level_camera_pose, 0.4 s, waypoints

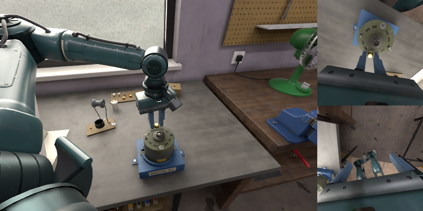R 395 240 37, 0 100 0, 57 0 -82, 110. L -7 335 337, 0 100 0, -94 1 -35, 21. Base. Camera 473, 0 61 79, 100 0 0
R599560259500600500557500418110 L498584334500600500406501465021 B500500500

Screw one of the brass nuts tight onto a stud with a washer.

R599560259500600501557501418110 L498584334500600500451500413000
